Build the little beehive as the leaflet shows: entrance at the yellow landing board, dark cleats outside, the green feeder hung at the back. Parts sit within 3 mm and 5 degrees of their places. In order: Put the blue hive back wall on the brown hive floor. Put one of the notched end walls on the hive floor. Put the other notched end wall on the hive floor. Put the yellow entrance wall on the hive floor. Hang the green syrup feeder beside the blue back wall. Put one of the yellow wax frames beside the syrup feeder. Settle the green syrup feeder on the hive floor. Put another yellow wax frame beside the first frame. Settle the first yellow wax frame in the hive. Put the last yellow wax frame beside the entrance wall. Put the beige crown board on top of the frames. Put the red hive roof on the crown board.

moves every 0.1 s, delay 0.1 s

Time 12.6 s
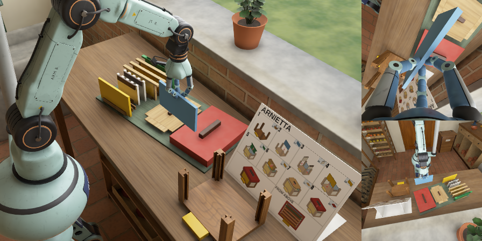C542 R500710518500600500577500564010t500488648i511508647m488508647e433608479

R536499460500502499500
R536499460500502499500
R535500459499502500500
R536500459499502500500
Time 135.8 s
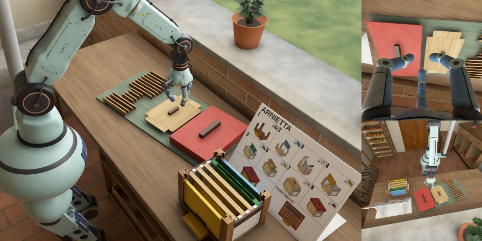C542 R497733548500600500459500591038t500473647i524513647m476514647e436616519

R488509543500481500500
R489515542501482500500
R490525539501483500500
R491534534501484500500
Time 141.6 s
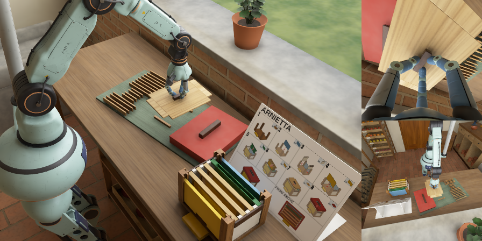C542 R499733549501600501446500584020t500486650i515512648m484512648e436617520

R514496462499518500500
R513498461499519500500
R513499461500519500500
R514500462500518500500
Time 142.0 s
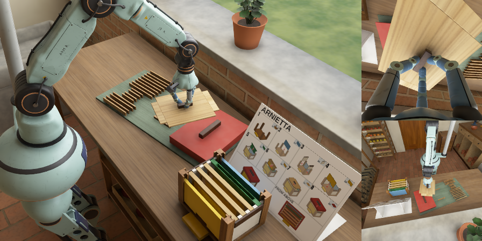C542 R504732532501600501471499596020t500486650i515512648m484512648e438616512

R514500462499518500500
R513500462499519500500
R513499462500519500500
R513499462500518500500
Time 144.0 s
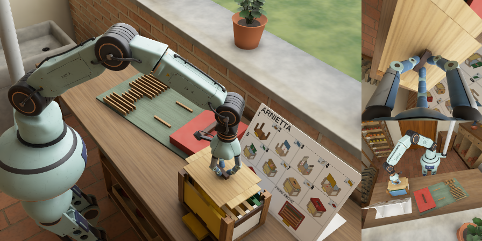C542 R532733448500600500581500558020t500486650i515512648m484511648e457637473

R503503493
R501502499
hold
hold
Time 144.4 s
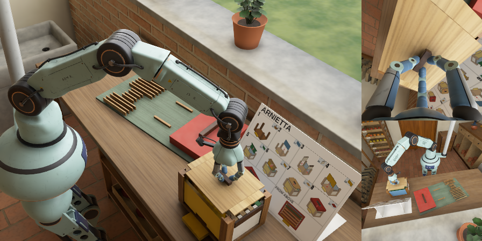C542 R533734447500600500581500559020t500486650i515512648m484511648e457638472

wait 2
R500501500
R500503500499500501500
R500505501498499502500
R500505501498499502500
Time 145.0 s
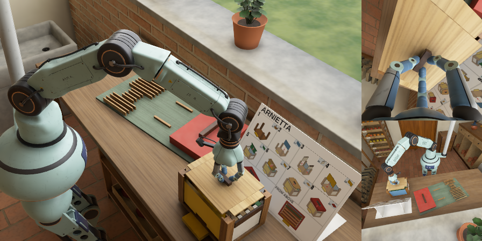C542 R533735447499600498581502559020t500486650i515512648m484511648e458639473

R501505501498499502500
R501505501
R500505500
R499504500
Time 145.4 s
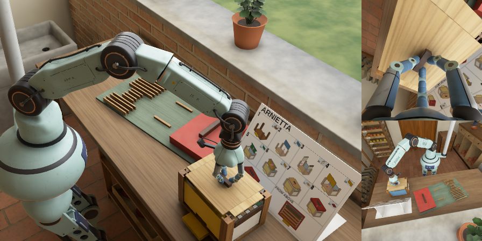C542 R533737447497600496580505560020t500486650i515512648m484511648e459641473

R500505500
R500504500
R500502500
hold
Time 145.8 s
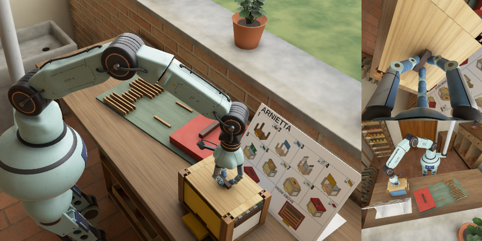C542 R533739447497600496580505560020t500486650i515512648m484511648e460642473

hold
R500504500
R500508500
R500509500
R500506500
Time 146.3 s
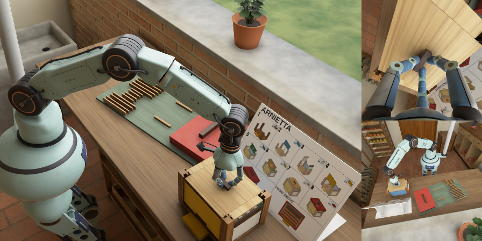C542 R533742447497600496580505560020t500486650i515512648m484511648e460643473

R500504500
R500502500
hold
hold
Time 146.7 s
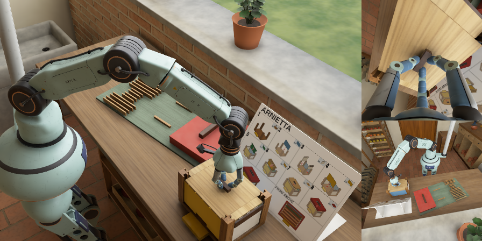C542 R533743447497600496580505560020t500486650i515512648m484511648e461644473

Rt500491499i510506500m490506500
Rt500489497i510506499m490506499
Rt500489497i509505498m491505498
R500500500t500487498i511506499m489506499
Rt500498500i509503500m492504500
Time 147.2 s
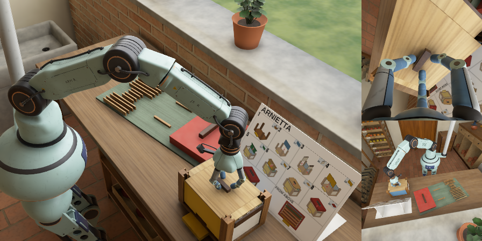C542 R533743447497600496580505560042t500474647i525517646m474517646e461643473

Rt500504501i506501501m495502501
Rt500508501
Rt500506499m500499500
Rt500504499i500499500
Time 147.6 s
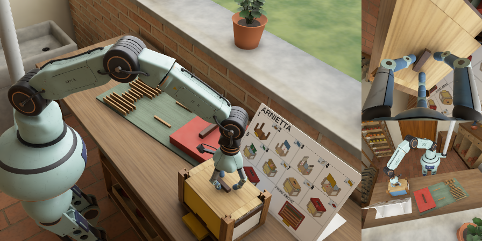C542 R533743447497600496580505560046t500479647i531519647m469519647e461644473

hold
hold
R500494500t500487500i498498500m502498500
R500487501t500486500
R499480509i498499500
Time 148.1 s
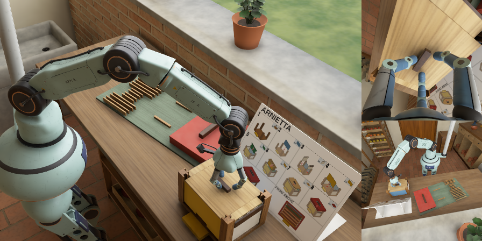C542 R533741447497600496580505560047t500475647i530517647m470517646e460642473

R499476519500499500500
R498481531500494500500
R497490540500488501500
R497497540500484501500
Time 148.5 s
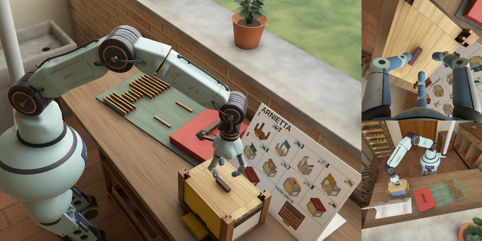C542 R533733457497600496576505565051t500467647i529517647m471516646e457635480

R498499535501482500500
R498500532501481500500
R498500531501482500500
R497501531501482500500
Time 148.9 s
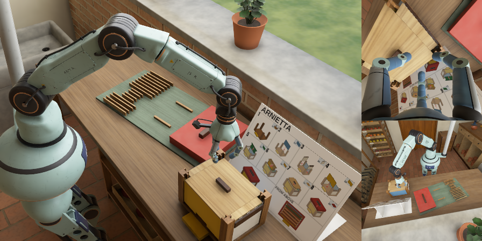C542 R532732472498600496556505583051t500467646i529517647m471516646e456632487

R498500531501481500500
R498500532501481500500
R498500531501481500500
R498500531501481500500
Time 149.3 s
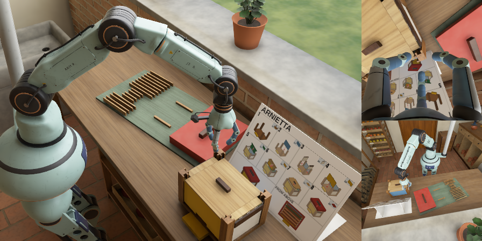C542 R531733486499600496531504595051t500467646i529517647m471516646e455630494

R498500531501482500500
R498500532501482500500
R497500531501482500500
R497500531501481500500
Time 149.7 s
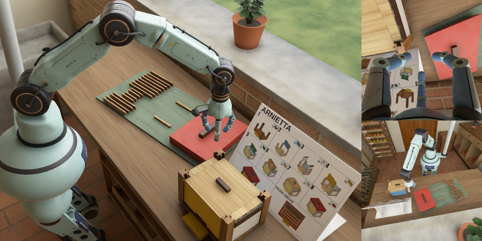C542 R530733500500600497503503600051t500467646i529517647m471516646e454629500

R498500532501481500500
R498501531501481500500
R498503530501481500500
R498505531501481500500
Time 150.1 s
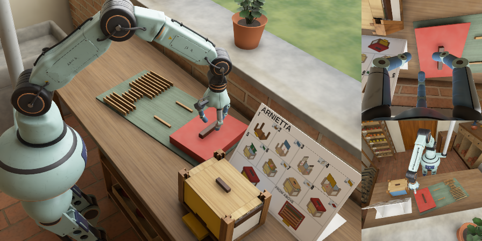C542 R529733514501600498474502597051t500467646i529517647m471516646e453630506

R498506531501482500500
R498509530501482500500
R498512529501481500500
R498517527501481500500
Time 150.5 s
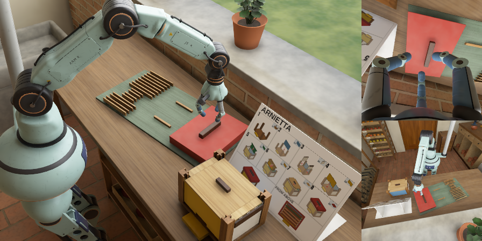C542 R529736527501600499448501586051t500467646i529517647m471516646e454632512

R498522524501482500500
R498533521500486500500
R499539517500491500500
R500535510501495500500
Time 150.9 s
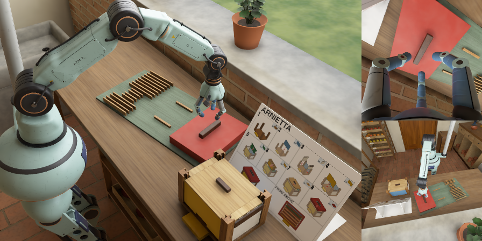C542 R528748537500600500430501571051t500467646i529517647m471516646e458640517

R500526504
R499514500500500499500
R499507500
hold
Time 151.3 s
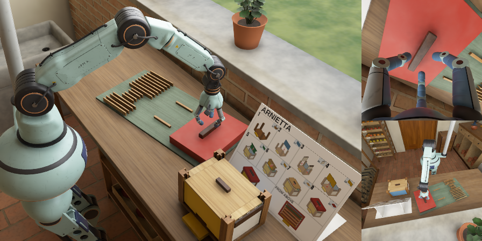C542 R528758539501600500428500569051t500467646i529517647m471516646e460644518

hold
hold
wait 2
R500505499
R500510498501500500500
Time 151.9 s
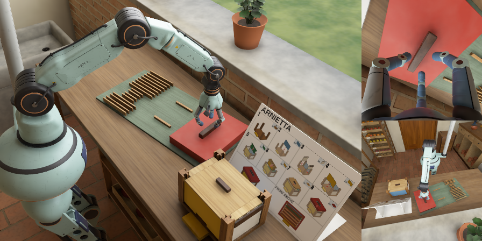C542 R528758539501600500428501569051t500467646i529517647m471516646e460645518

R500513499
R500514500
R500512500
R500509500
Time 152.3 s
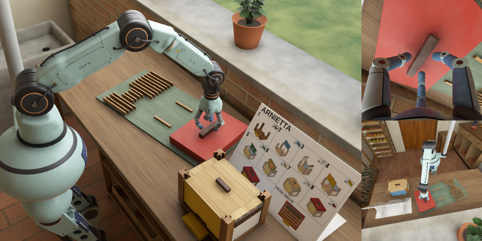C542 R528764538501600501428500569051t500467646i529517647m471516646e462648519

R500505500
R500503500
R500502500
hold
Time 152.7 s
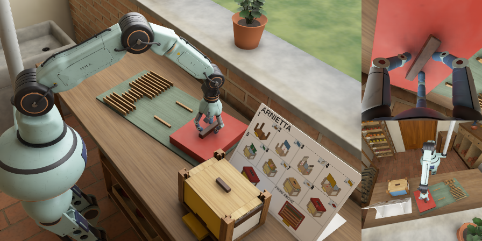C542 R528766538501600501428500569051t500467646i529517647m471516646e463649519

hold
hold
Rt500515502i488493500m511494501
hold
Rt500516500i489494500m511494500
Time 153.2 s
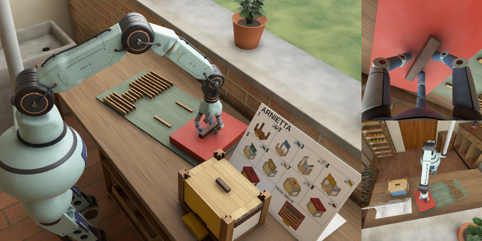C542 R528766538501600501428500569040t500473648i525514647m475514647e463649519

Rt500512498i492495499m509495498
Rt500520494i491493498m511492497
Rt500524492i489490496m513489495
Rt500526489i489487494m513486493
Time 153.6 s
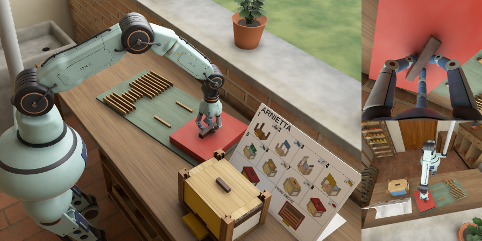C542 R528766538501600501428500569026t500481650i517514648m483514648e463649519

Rt500529485i490483492m511482492
Rt500532481i492479492m509478491
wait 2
Rt500508496i501494498m498494498
R500499500t500512493i501490497m497490497
Rt500517489i501486495m496486495
R500498500t500523486i501483494m497483495
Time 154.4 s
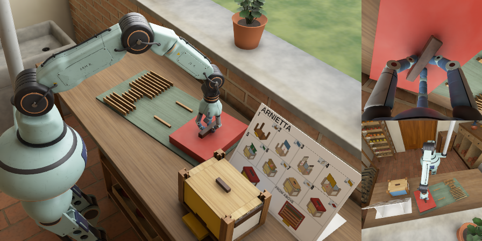C542 R528766538501600501428500569026t500481649i517514647m484514647e463649519

R500496500t500529483i499482494m499482496
R500495500t500530483i498481495m500482497
R500490500
R500484500
